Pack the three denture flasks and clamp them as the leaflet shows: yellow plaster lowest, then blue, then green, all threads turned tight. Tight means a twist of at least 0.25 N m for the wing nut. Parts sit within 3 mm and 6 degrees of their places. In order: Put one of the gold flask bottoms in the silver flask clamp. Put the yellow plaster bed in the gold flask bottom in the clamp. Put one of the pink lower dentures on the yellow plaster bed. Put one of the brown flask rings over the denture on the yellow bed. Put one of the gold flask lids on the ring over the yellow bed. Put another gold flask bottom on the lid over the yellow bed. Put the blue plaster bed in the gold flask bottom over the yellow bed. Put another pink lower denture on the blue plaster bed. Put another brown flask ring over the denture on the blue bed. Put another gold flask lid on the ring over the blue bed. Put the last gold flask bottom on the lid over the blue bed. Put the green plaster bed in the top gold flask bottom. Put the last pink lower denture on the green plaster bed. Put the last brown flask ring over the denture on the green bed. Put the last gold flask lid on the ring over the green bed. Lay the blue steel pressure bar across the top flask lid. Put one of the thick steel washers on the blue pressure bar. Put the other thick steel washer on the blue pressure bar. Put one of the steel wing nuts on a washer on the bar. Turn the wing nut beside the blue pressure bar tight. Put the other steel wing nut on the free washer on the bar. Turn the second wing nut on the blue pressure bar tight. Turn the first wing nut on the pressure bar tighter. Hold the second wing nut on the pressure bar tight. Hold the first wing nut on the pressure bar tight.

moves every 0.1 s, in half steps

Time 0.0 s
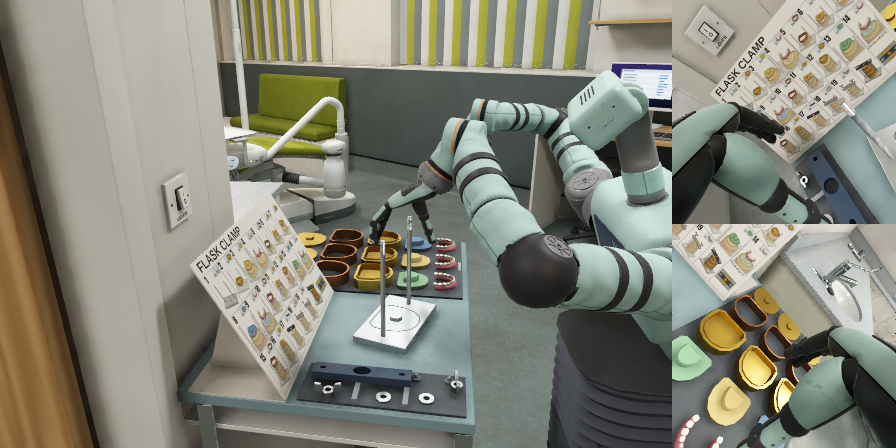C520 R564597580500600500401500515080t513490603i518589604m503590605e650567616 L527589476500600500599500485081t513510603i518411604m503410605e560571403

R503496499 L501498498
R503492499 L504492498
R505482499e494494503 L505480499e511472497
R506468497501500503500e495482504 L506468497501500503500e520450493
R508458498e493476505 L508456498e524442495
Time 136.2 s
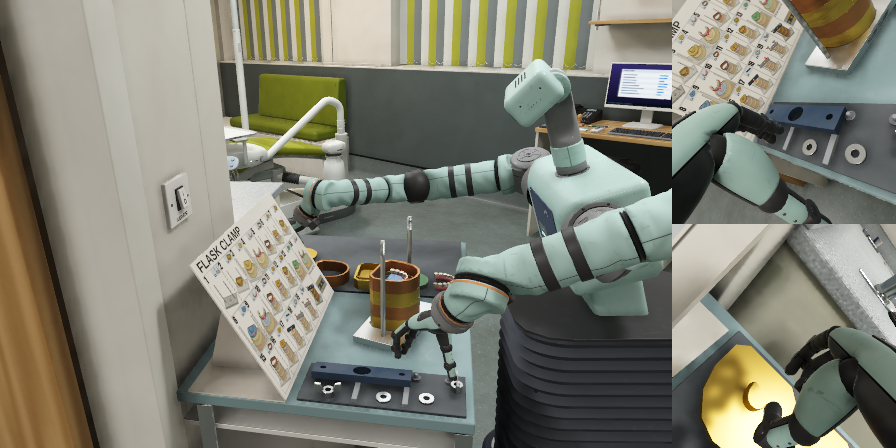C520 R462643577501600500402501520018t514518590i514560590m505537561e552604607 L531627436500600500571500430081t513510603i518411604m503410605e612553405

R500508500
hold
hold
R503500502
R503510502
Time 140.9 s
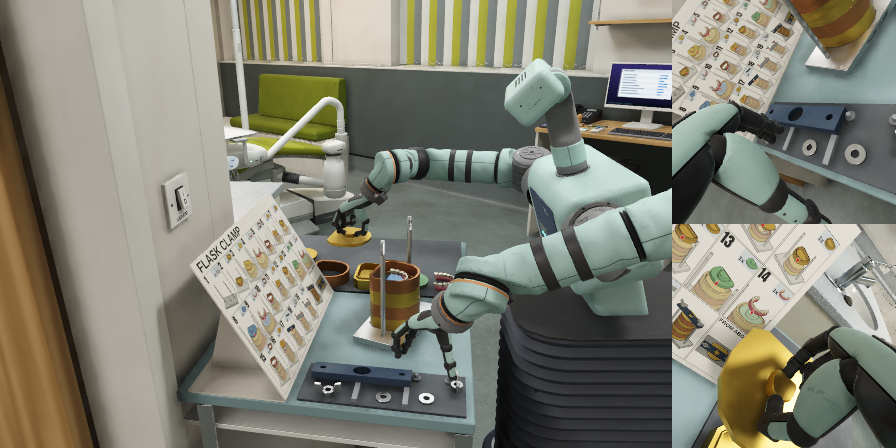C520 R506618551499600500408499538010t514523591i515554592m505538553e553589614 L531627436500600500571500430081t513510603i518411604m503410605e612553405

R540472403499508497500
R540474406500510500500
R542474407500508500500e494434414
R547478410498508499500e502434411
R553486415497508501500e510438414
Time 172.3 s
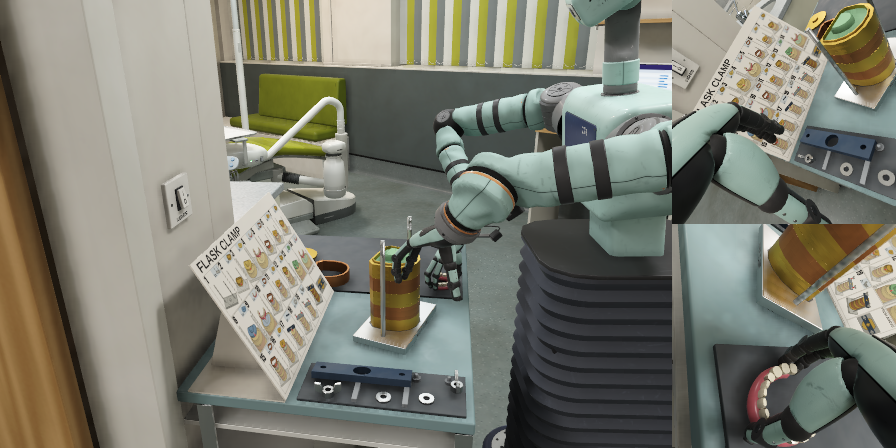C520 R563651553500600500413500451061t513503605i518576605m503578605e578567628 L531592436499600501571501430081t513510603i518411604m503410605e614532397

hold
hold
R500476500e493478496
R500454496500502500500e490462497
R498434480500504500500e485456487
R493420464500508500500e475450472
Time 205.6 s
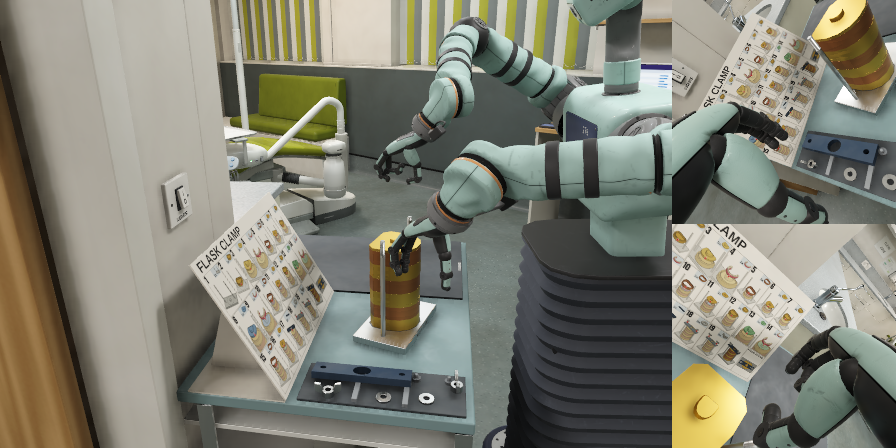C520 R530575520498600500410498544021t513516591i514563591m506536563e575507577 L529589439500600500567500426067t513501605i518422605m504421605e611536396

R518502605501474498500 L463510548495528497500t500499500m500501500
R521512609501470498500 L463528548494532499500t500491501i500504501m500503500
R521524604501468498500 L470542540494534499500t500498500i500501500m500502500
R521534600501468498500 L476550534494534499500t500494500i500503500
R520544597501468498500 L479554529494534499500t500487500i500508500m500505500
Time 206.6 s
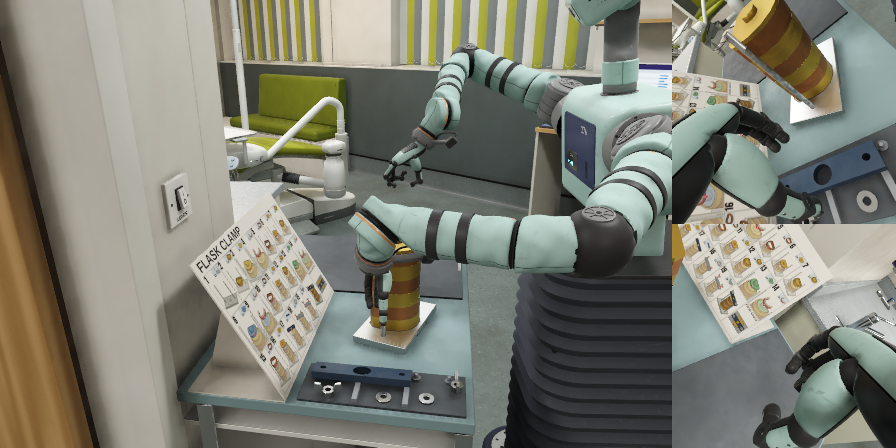C520 R539596574499600500401499485021t513516591i514563591m506536563e593525641 L513616457501599488509488401059t513496605i518424605m504425605e580567413

R520544597501468498500 L482560524493534500500
R519546596501468498500 L484560523494532503500
R519548596500468500500 L485562522494526503500
R519548596500468500500 L485564519495520501500
R518550593501468498500 L488556514497512501500
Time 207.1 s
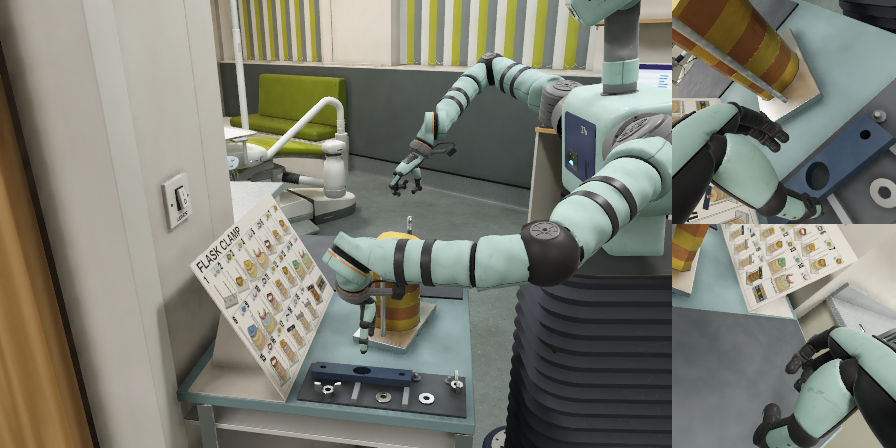C520 R544610601500600500410500456021t513516591i514563591m506536563e614532655 L508634463497599483481483403060t513496605i518424605m504425605e571577427

R517552591500472500500 L494542506
R516550585502480501500 L499520502
R514548580502490501500
R513542558
R510532535
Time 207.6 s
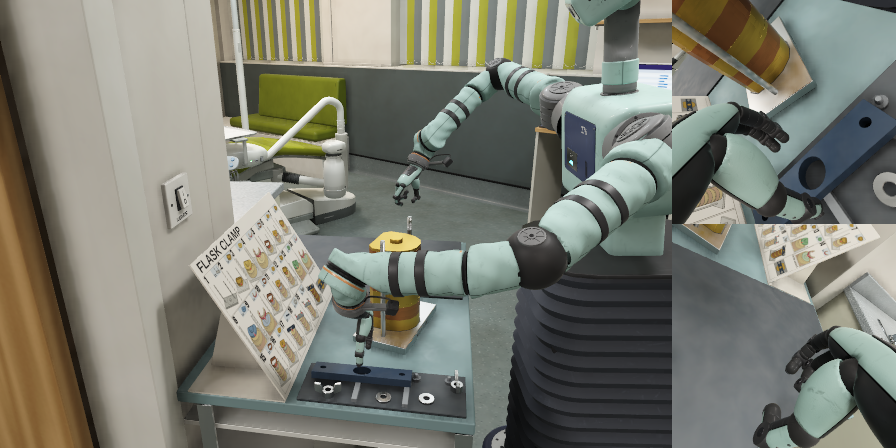C520 R548624623500600500418500443021t513516591i514563591m506536563e621536658 L507640464497598483480483404060t513496605i518424605m504425605e570580431

R506518517
R502504504
hold
hold
hold
L503498499
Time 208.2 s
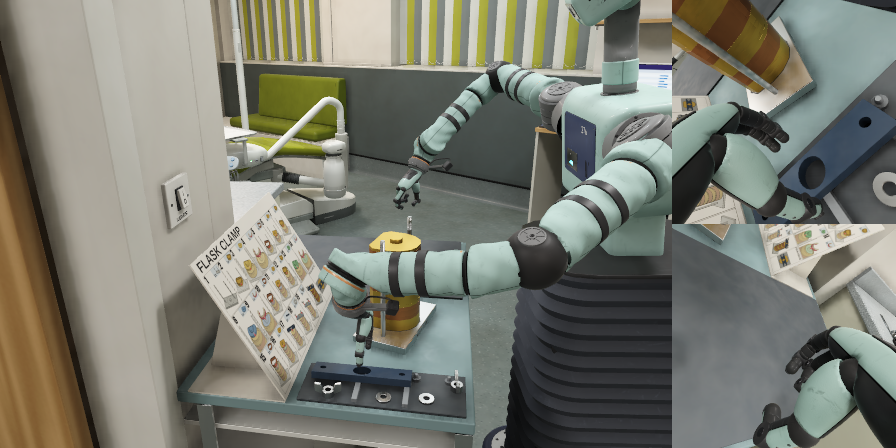C520 R548627626500600500418500443021t513516591i514563591m506536563e621538658 L507640464497598483480483404060t513496605i518424605m504425605e570580431

hold
R500496496 L504498498
hold
hold
hold
L501510503504500500500
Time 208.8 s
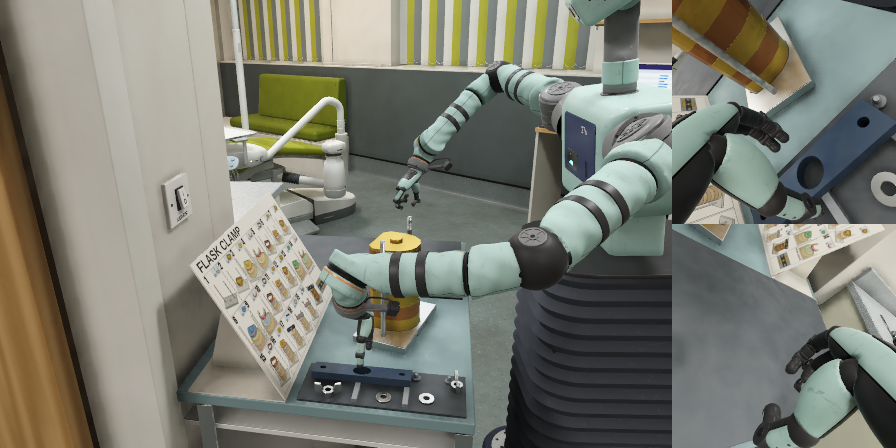C520 R548627625500600500418500443021t513516591i514563591m506536563e621538658 L507641464497598483480483404060t513496605i518424605m504425605e570580431

L500522504509500501500
L501532503
L501536498
L500532496
L502522497500500500500
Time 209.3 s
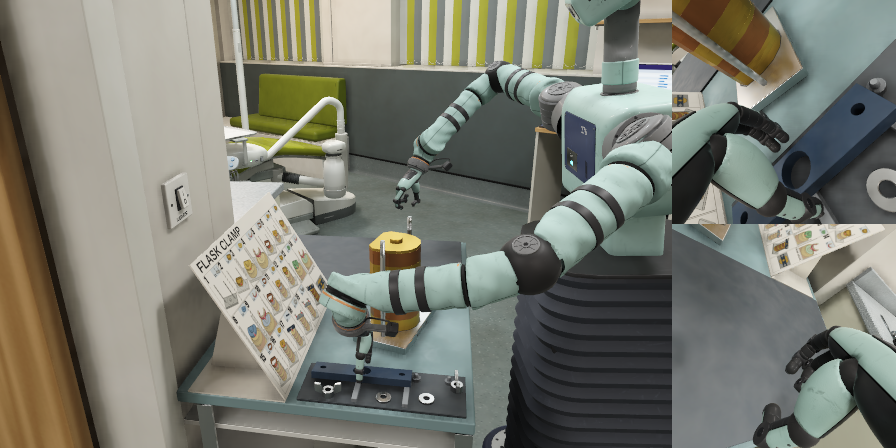C520 R548627625500600500418500443021t513516591i514563591m506536563e621538658 L507650464497599487480487403060t513496605i518424605m504425605e569584435

L503510499
L503500499
hold
Lt500499499i500504500m500503500
Lt500497499i500506500m500505500
Lt500496500i500506500
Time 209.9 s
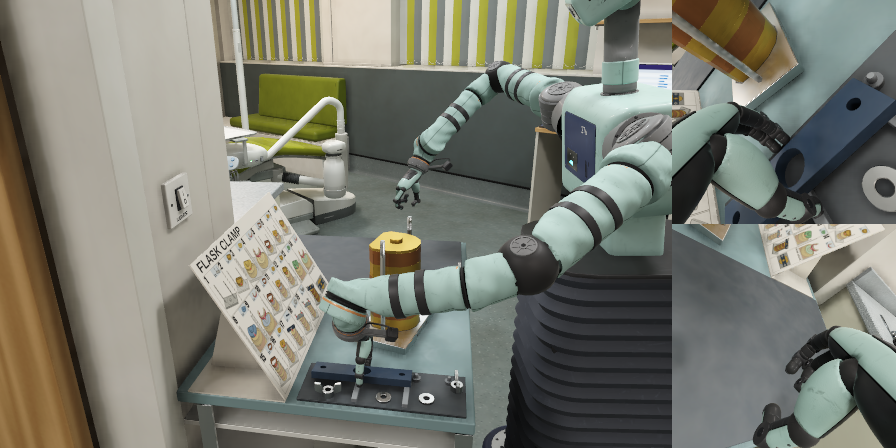C520 R548627625500600500418500443021t513516591i514563591m506536563e621538658 L507651464497599487480487403056t513495604i518427605m504427605e569585436

Lt500494500i500506500m500505500
Lt500494500i500506500m500505500
Li500505500m500505500
Lt500496500i500505500m500505500
Lt500496500i500499500m500505500
Lt500495500i500503500m500501500
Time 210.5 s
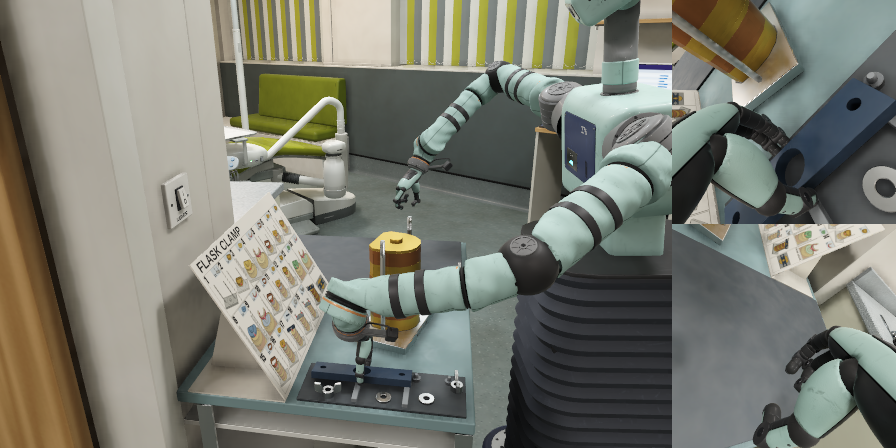C520 R548627625500600500418500443021t513516591i514563591m506536563e621538658 L507651464497599487480487403042t513488604i518434605m504434606e569585436

Lt501482497i500511498m500505498
Lt502471492i499520496m500509497
Lt503467490i499522495m500512497
Lt503467490i499523494m500513497
Li500523494
Lt503467489
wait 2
L501492498
L503486499
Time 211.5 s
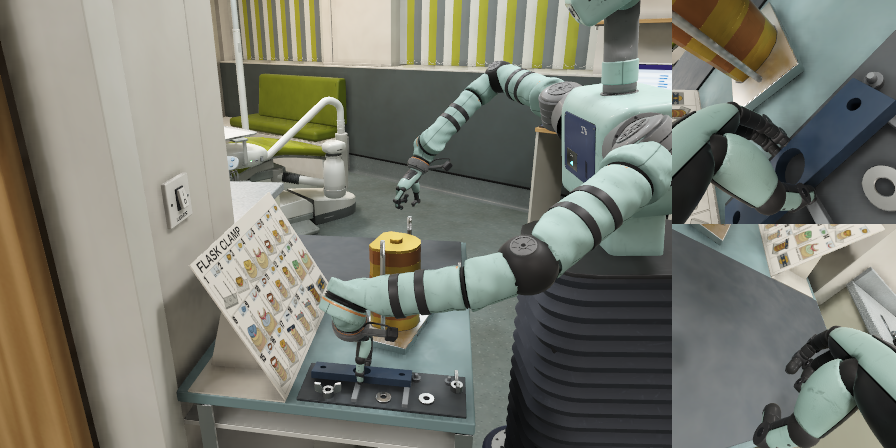C520 R548627625500600500418500443021t513516591i514563591m506536563e621538658 L507651464497599487480486403038t513486604i518436605m503435605e569585436

L503470499
L504450500502498501500
R505496499 L511428509502488501500
L519410515503478499500
L522410517505472499500e520464449
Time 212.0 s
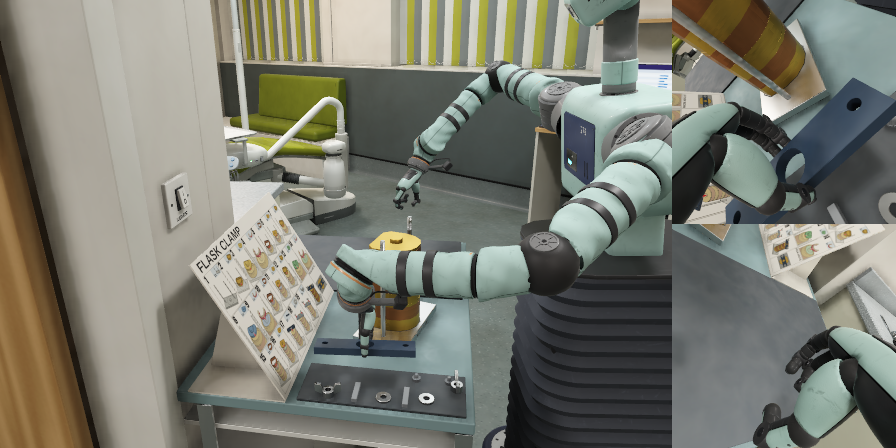C520 R548627625500600500418500443021t513516591i514563591m506536563e621538658 L509635466498599488491488401038t513486604i518436605m503435605e572580427

L523418520507466500500e522466453
L526424524507464500500e522468457
L526426524507464500500e522466462
L526428524506464501500e522468466
L524426523506462501500e519464472
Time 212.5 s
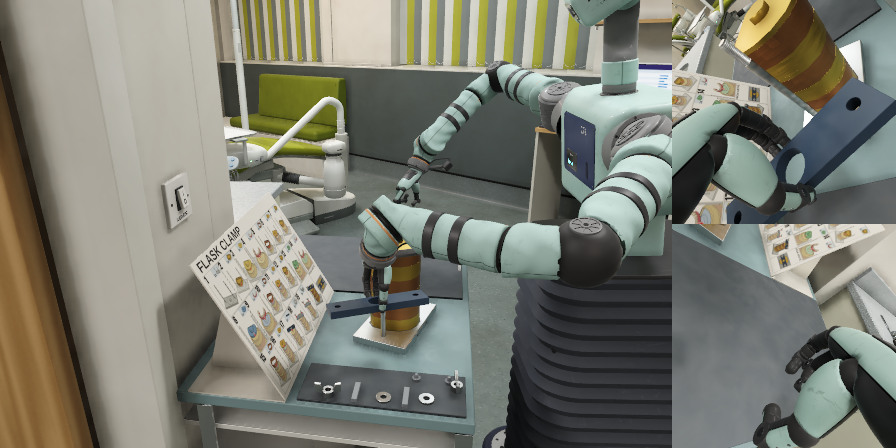C520 R548627625500600500418500443021t513516591i514563591m506536563e621538658 L515616473501600493526493404038t513486605i518436605m503435605e579571414

L526426524506464501500e514460476
L525428526508464502500e512458479
L524430527508464502500
L523430532506464501500
L522432538505464503500
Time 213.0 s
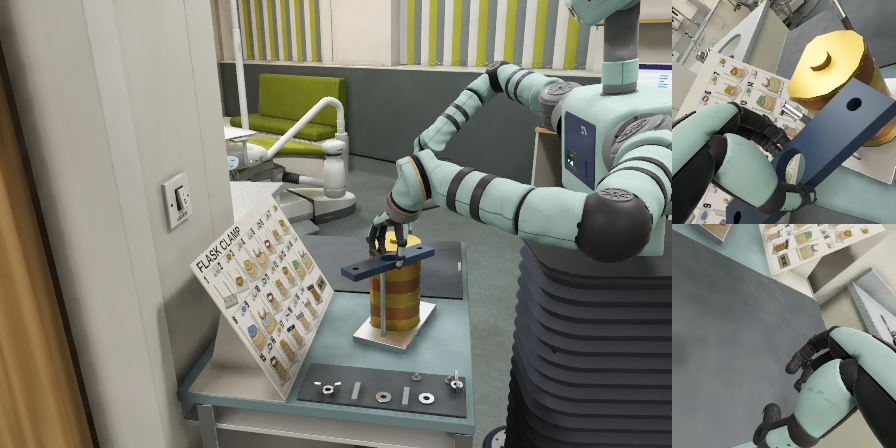C520 R548627625500600500418500443021t513516591i514563591m506536563e621538658 L521599481500600498558499418038t513486605i518436605m503435605e583559408

L522436542505464503500
L521446551505464503500
L519454559505464503500
L518466566505464503500
L517480570504466505500
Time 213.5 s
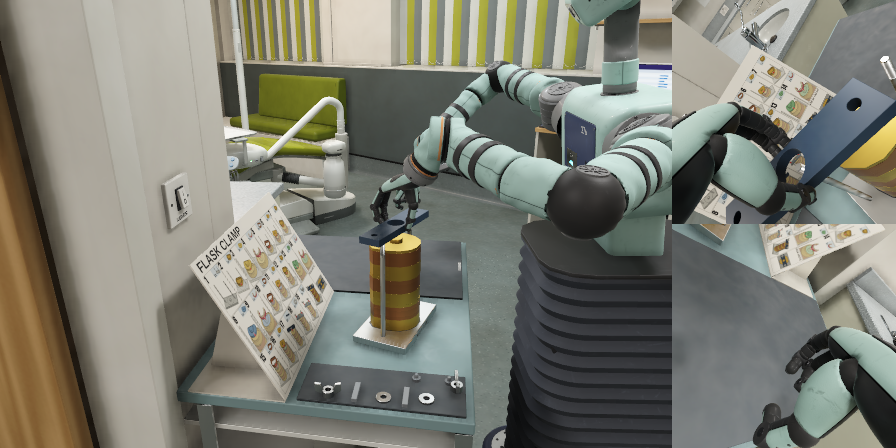C520 R548627625500600500418500443021t513516591i514563591m506536563e621538658 L526588497497600502582504443038t513486605i518436605m503435605e577553413

L517496579502474504500
L516508581502482501500
L512516560502490501500
L508518534
L506510513
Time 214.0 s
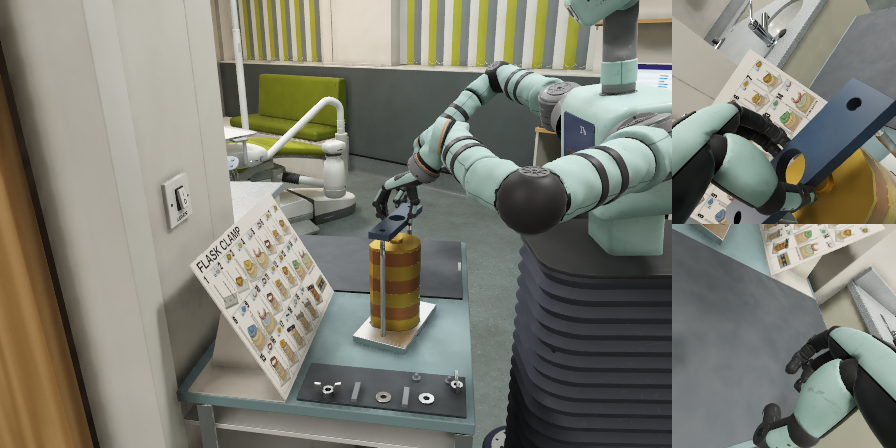C520 R548627625500600500418500443021t513516591i514563591m506536563e621538658 L528593513495600502588505453038t513486605i518436605m503435605e566557427

hold
hold
L503492499
hold
L501494498
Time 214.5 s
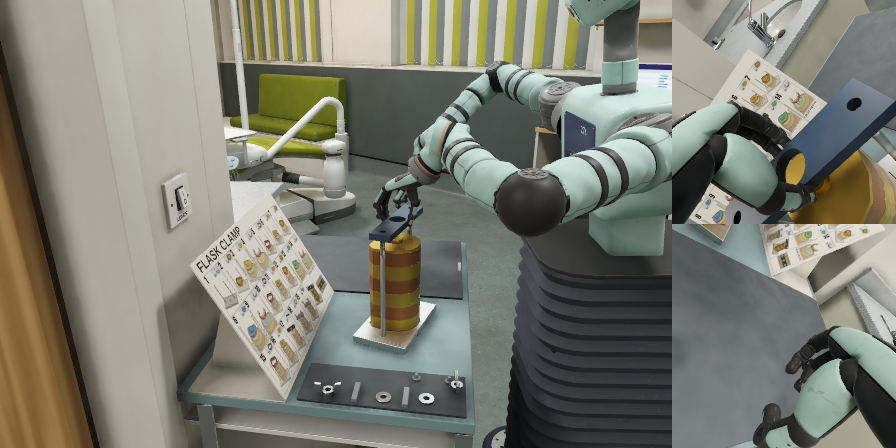C520 R548627625500600500418500443021t513516591i514563591m506536563e621538658 L528593513495600502588505453038t513486605i518436605m503435605e565557427

L500496496498498499500
L502500497
L503502499
L503502499
L504500498
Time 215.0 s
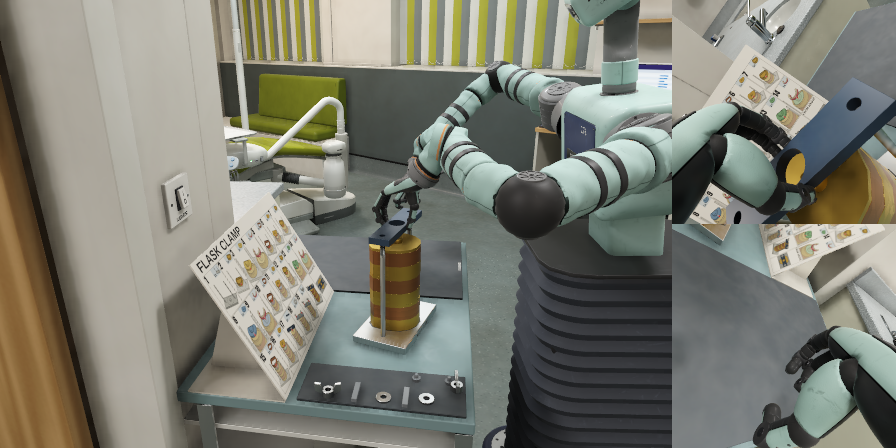C520 R548627625500600500418500443021t513516591i514563591m506536563e621538658 L528596513495600501588505453038t513486605i518436605m503435605e565558428

hold
hold
hold
L503494499
hold
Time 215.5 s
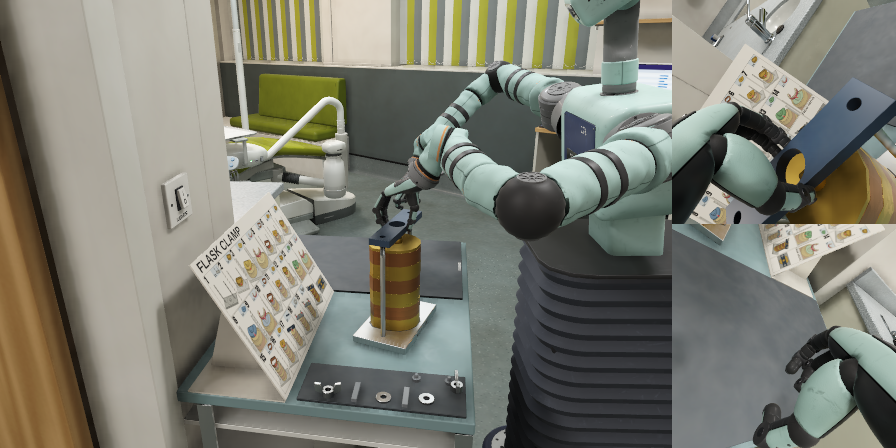C520 R548627625500600500418500443021t513516591i514563591m506536563e621538658 L528596513496600501588505453038t513486605i518436605m503435605e565559428

L503502499
L504510498
L504512498
L503512499
L501514498
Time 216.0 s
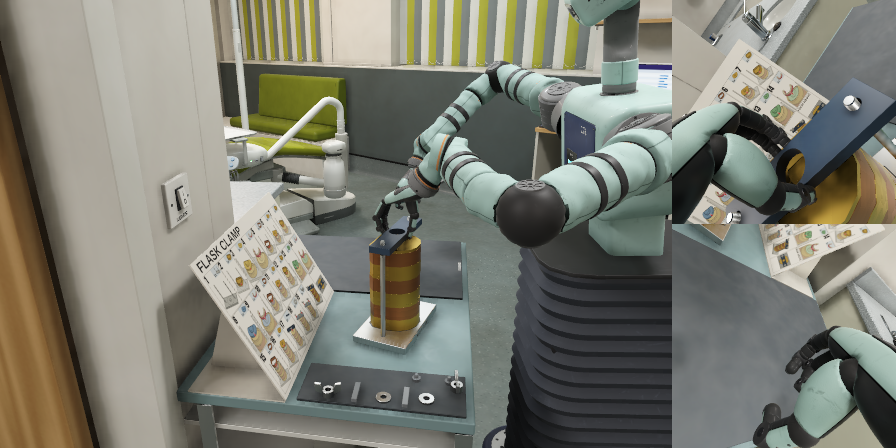C520 R548627625500600500418500443021t513516591i514563591m506536563e621538658 L528601513496600501588505453038t513486605i518436605m503435605e566561428

L502512497
L504502498
hold
hold
L503500499t502482497i499512498m500506499
Lt501500500i500501500m500501500
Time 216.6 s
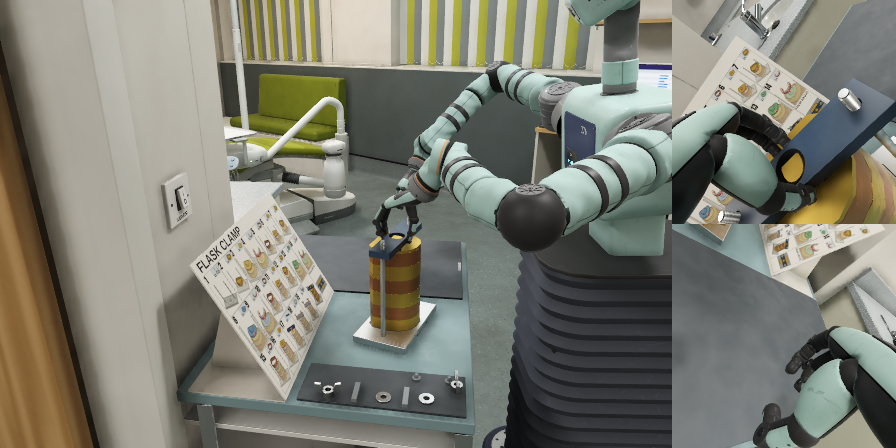C520 R548627625500600500418500443021t513516591i514563591m506536563e621538658 L528603513496600501588505453039t513486605i518435605m503435606e566563428

Lt500501500i500499500m500499500
Lt500502500i500499500m500499500
Lt500502500i500498500m500498500
Lt500503500i500498500m500497500
Lt500509500i500492500m500492500
Lt500510500
Lt500510500i500496500m500497500
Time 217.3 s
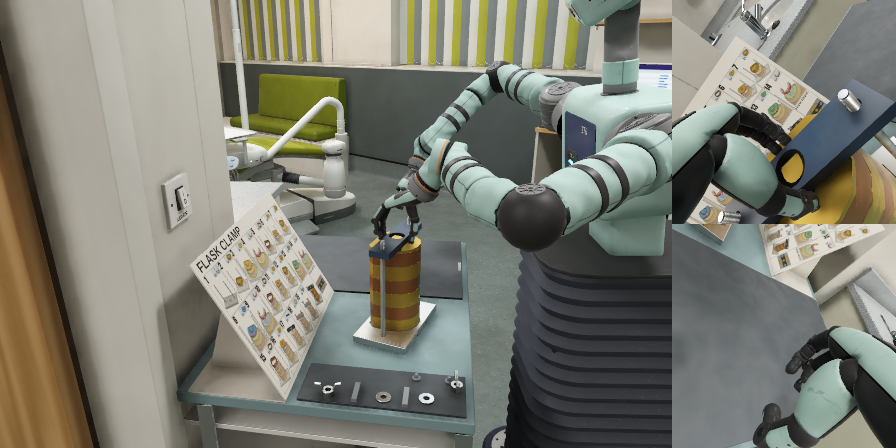C520 R548627625500600500418500443021t513516591i514563591m506536563e621538658 L528602513495600501588505453054t513493605i518427606m503427606e566563428

Lt500507499
L504492498
L504480498t501502500
L501468498t500497500
L501460498t500495501
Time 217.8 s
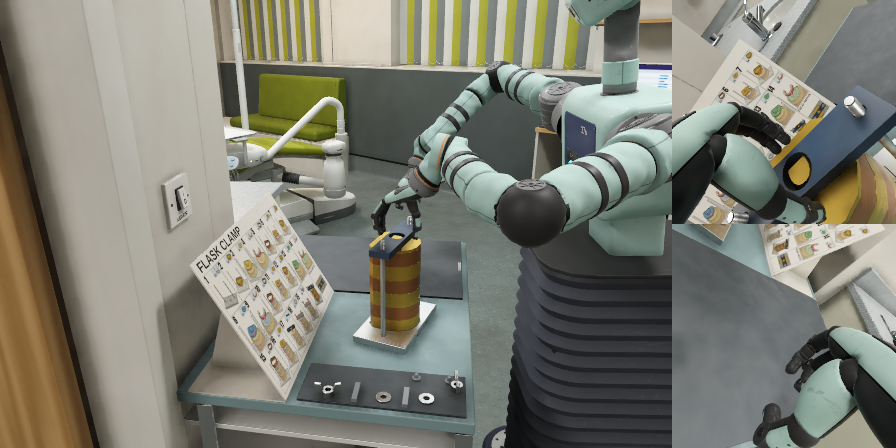C520 R548627625500600500418500443021t513516591i514563591m506536563e621538658 L528599513495600501588505453060t513499604i518427606m503427606e566561428

L504466498
L504482498
L501494498t500499500
L501496498
hold
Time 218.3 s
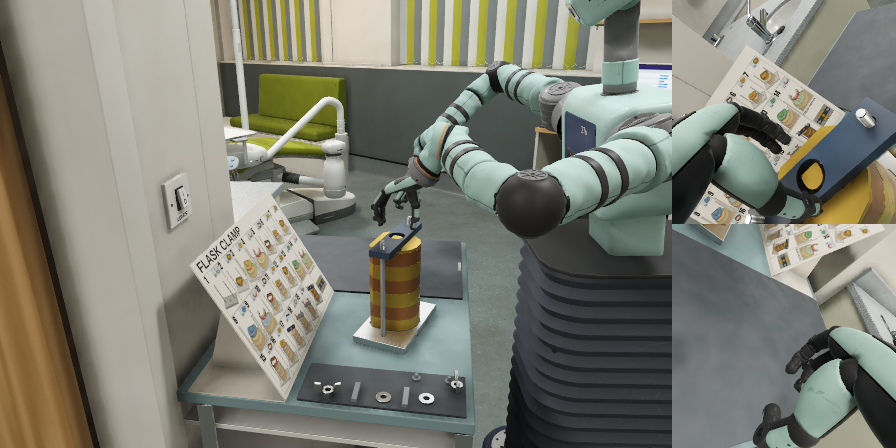C520 R548627625500600500418500443021t513516591i514563591m506536563e621538658 L528595513495600501588505453055t513495605i518427606m503427606e565558428

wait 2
Lt500502500i499498500m500504498
Lt500506500i498492500m500517491
Lt500512499i496487499m501533474
Lt500514499i496488499m501530467
Li497492498m502518467
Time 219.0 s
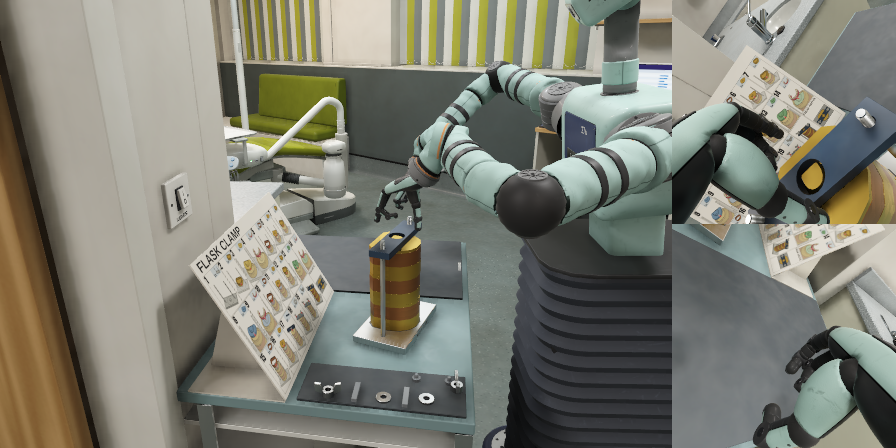C520 R548627625500600500418500443021t513516591i514563591m506536563e621538658 L528595513495600501588505453058t513507604i514413605m504460577e565558428

Lt500506499m501506480
Lm501501492
Lm500500497
hold
L502496497t500497501i499503500m500500499
L497484489t500492501i499508496
L493472475500502500500t500490498i500511491
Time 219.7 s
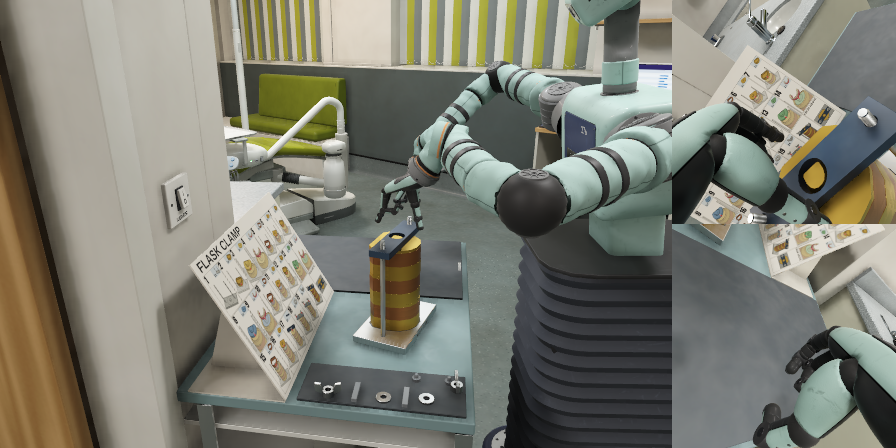C520 R548627625500600500418500443021t513516591i514563591m506536563e621538658 L528594512495600501588505453055t513508604i512419606m505463563e566557427

L485472450500508500500t500489493i500508489
L478482425498512499500t500488487i501508488
L473498411498514499500t500489488i501508493
L470514407500518500500t500490492i500503496
L475534412501518498500t500497497i500502499
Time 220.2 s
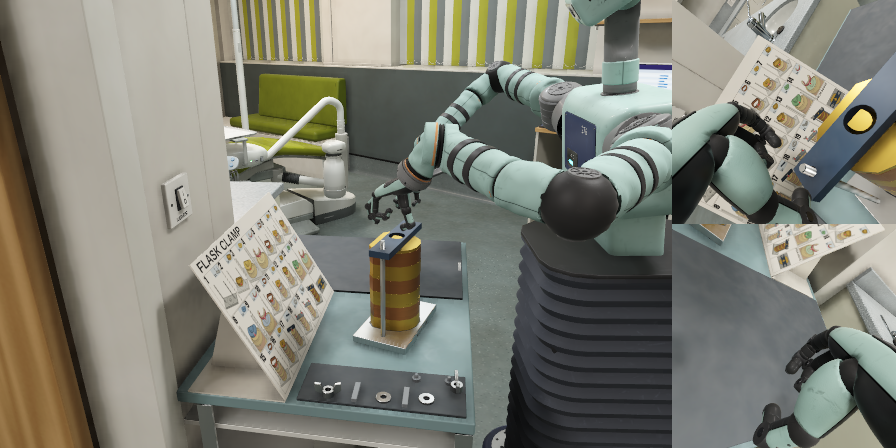C520 R548627625500600500418500443021t513516591i514563591m506536563e621538658 L521592492496600501582504443029t513490591i513434591m505463563e577554413

L481552420499518497500t500496499i500502500
L487564426498518499500t500497499i500504499m500500499
L490568432498518499500t500498500i500501500m500501500
L494572434498518499500t500497499i500504499m500500499
L496574435498518499500t500500501i500499500m500500501
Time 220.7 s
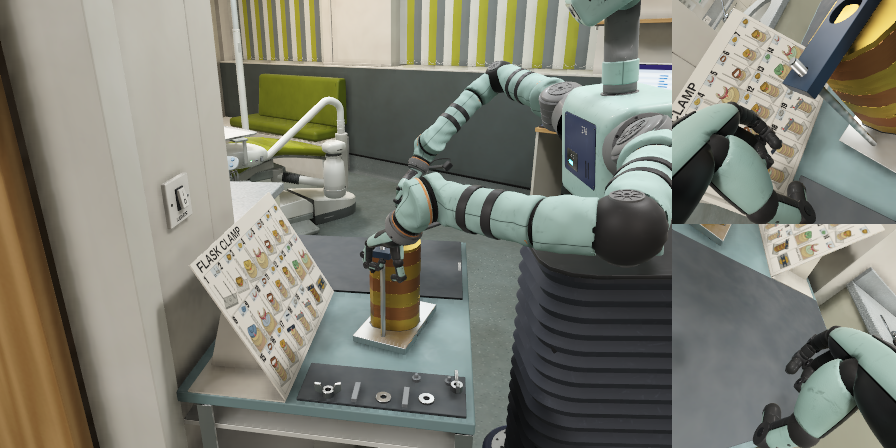C520 R548627625500600500418500443021t513516591i514563591m506536563e621538658 L517610472499600501571502430023t513486590i513436591m505463562e588560405

L496576438498518499500
L495578440498518499500i500498501
L496578442497518501500t500501500
L497578445497518501500m500500499
L497576452498512499500
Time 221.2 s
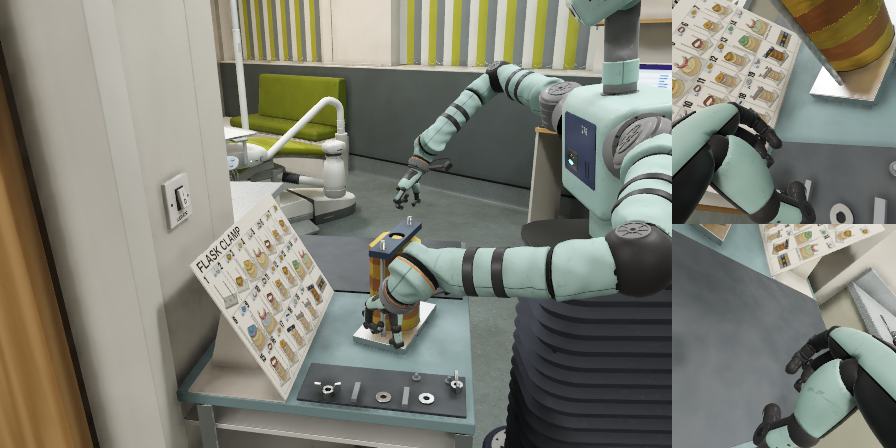C520 R548627625500600500418500443021t513516591i514563591m506536563e621538658 L516632456500600501558501418024t513486591i514435592m505463563e591571405

L498572460500506500500
L499558474499502502500
L501538487
L503518495
hold
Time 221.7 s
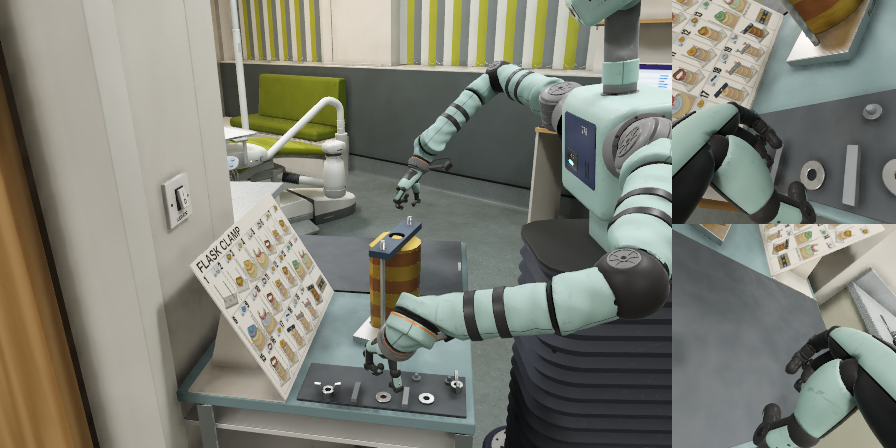C520 R548627625500600500418500443021t513516591i514563591m506536563e621538658 L515646449500600500556500417024t513486591i514435592m505463562e592580408

hold
hold
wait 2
L500496500
L500494500
hold
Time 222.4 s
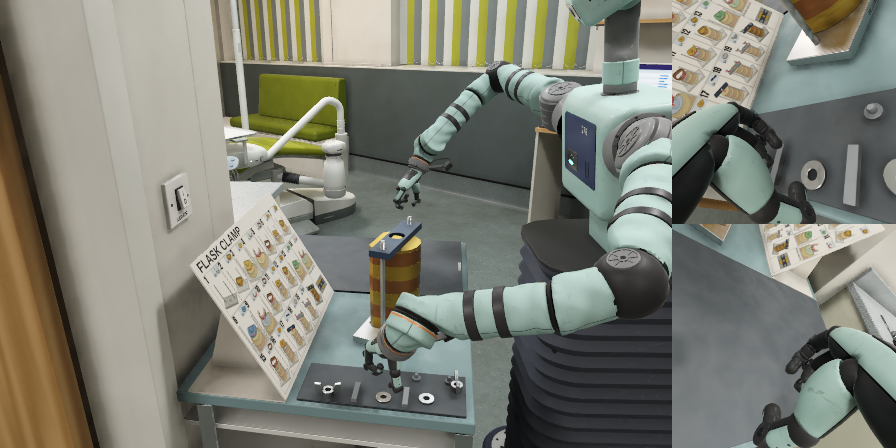C520 R548627625500600500418500443021t513516591i514563591m506536563e621538658 L515646449500600500556500417024t513486591i514435592m505463562e592579408

hold
hold
L502510501
L502522501500502500500
L502532501
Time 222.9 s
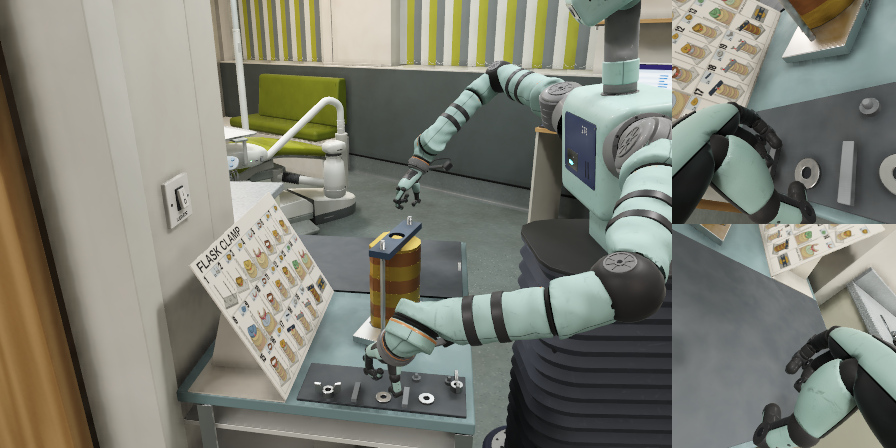C520 R548627625500600500418500443021t513516591i514563591m506536563e621538658 L515650449500600500555500416024t513486591i514435592m505463562e592581409

L502536501
L503530499
L503520499
hold
L503500499
hold
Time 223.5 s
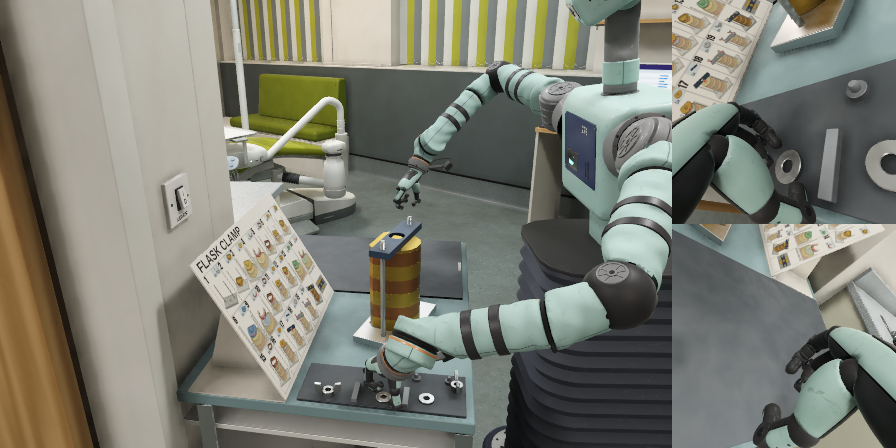C520 R548627625500600500418500443021t513516591i514563591m506536563e621538658 L515656450500600500555501417024t513486591i514435591m505463562e591586412

Lt501495500i500505500
hold
hold
Li500505500
Li501505500
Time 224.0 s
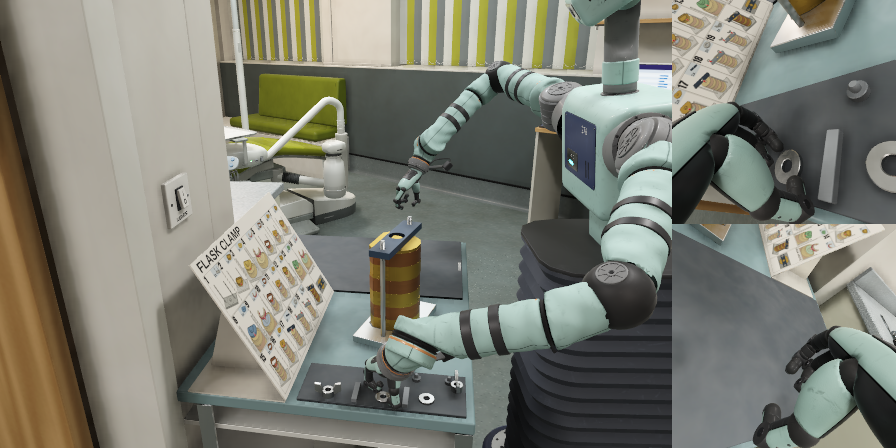C520 R548627625500600500418500443021t513516591i514563591m506536563e621538658 L515656450500600500555501417017t514481591i514440591m505463562e591586412

Lt500498500
Lt500497500i500505501
Lt500497500i500505501
Lt500500499i500501500
Lt500494498i501506497m500500499
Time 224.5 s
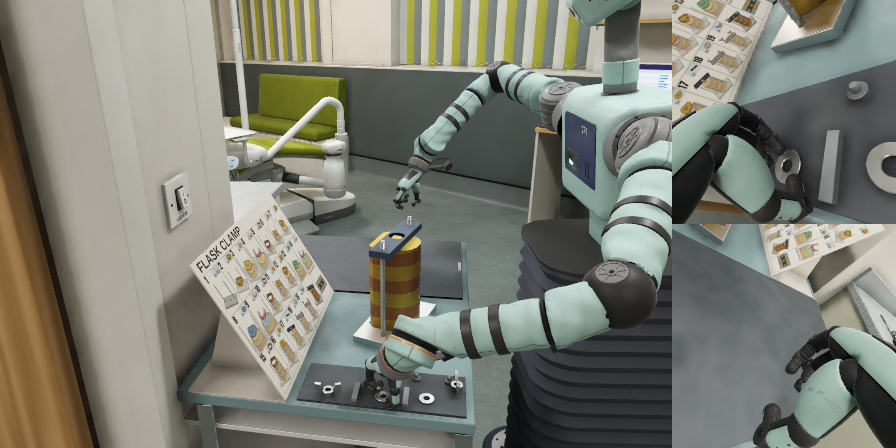C520 R548627625500600500418500443021t513516591i514563591m506536563e621538658 L515656450500600500555500417014t514480591i514444592m505463562e591586412

Lt501487495i502513493m500500497
Lt502482492i503517490
Li503516491m500500497
Lt502481491i502518490m500500497
Lt504481492
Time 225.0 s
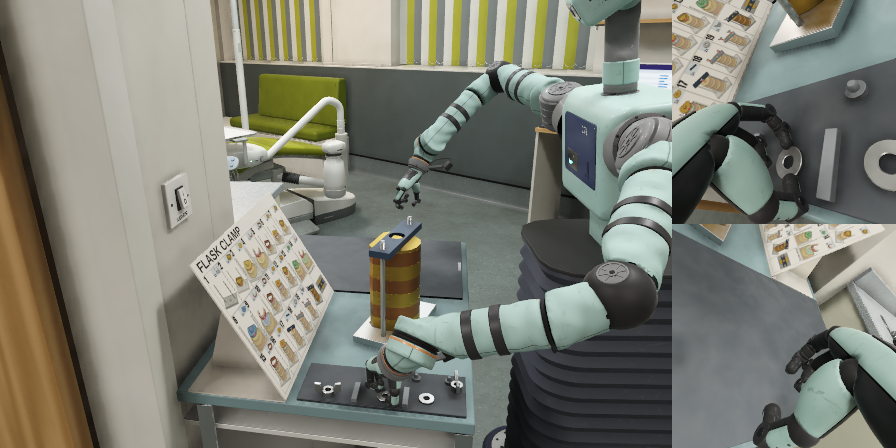C520 R548627625500600500418500443021t513516591i514563591m506536563e621538658 L515656450500600500555500417011t512478590i521445591m505463558e591586412

Lm500500497
hold
L501496498
L503490499t505481491m500500498
L503476502
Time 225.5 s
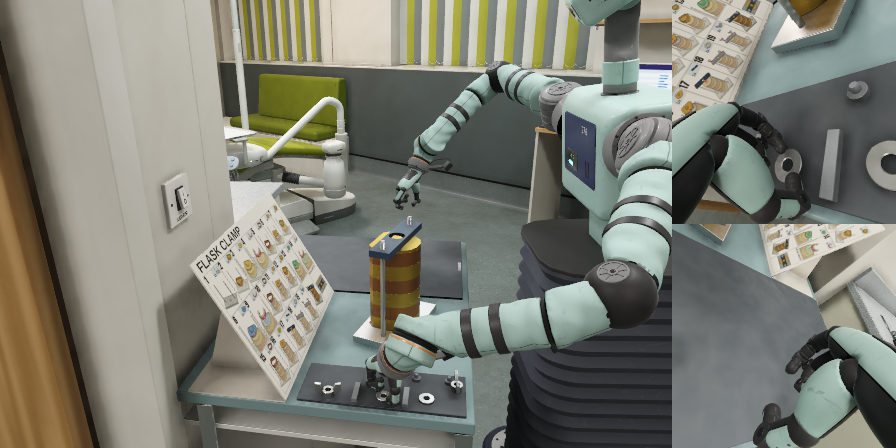C520 R548627625500600500418500443021t513516591i514563591m506536563e621538658 L515655449500600500555500417012t514478591i516445592m505463555e591585411

L505460503
L513442514t504481490m500499499
L523426532502500497500
L533418547503500495500
L539416557503500495500
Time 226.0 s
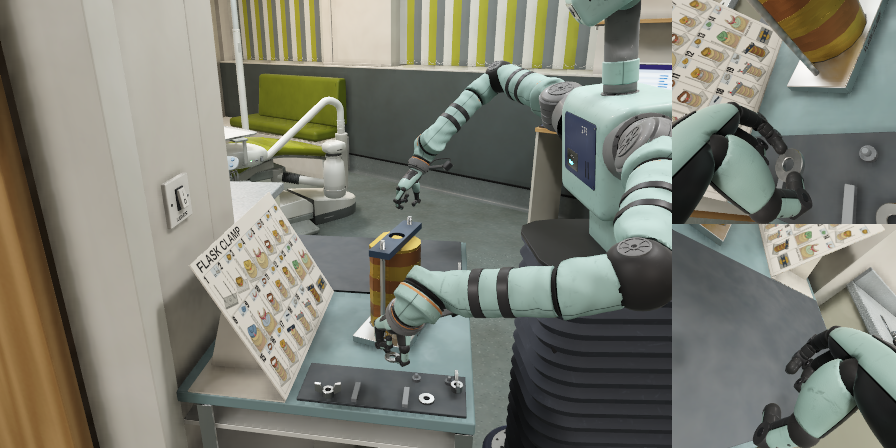C520 R548627625500600500418500443021t513516591i514563591m506536563e621538658 L520637457502600501555500417012t515478591i516445591m505462553e593575405

L541418561505500496500
L540418562506500494500
L541418565504502493500
L543420566504502493500
L540422567506500494500
